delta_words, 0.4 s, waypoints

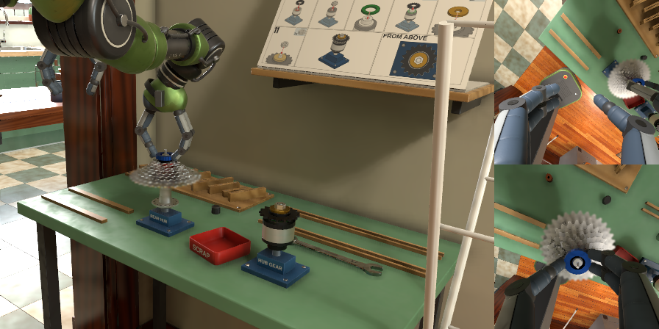R -158 275 1004, 0 100 0, 99 0 -13, 33, tips 0 -25 145, 12 24 146, -12 24 146. L -344 150 1004, 0 100 0, 100 0 5, 50, tips 0 34 145, 12 -33 147, -12 -33 146. Base. Camera 435, 1 28 96, 100 -5 0

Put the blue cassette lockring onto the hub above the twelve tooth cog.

R down 1 cw 31 close 15t500509497i500492498m500492498 L right 0 tipaway 0 open 1t500500500i500499500m500499500 B500500500
